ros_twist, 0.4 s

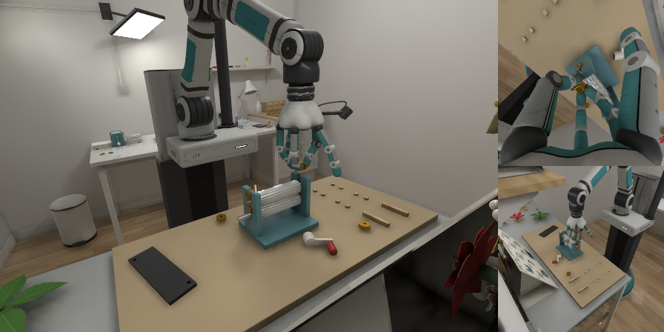R 569 79 170, 0 1 -100, -3 -100 -1, 15, tips 0 -17 147, 89 -29 146, 8 12 146, -8 12 146, -94 -31 143. Base. Camera 1000 -302 373, -82 46 -34, 50 86 -6

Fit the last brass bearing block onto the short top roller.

twist: {linear: {x: 0.002, y: 0.000, z: -0.053}, angular: {x: 0.10, y: 0.02, z: 0.02}}
gripper: {position: 0.000}
thumb: {thumb_x: 0.000, thumb_y: 0.000, thumb_z: 0.000}
index: {index_x: 0.000, index_y: 0.000, index_z: 0.000}
middle: {middle_x: 0.003, middle_y: 0.000, middle_z: 0.000}
ring: {ring_x: -0.003, ring_y: 0.000, ring_z: 0.001}
little: {little_x: 0.000, little_y: 0.000, little_z: 0.000}
cmd_vel: {linear: {x: 0.000, y: 0.000}, angular: {z: 0.000}}
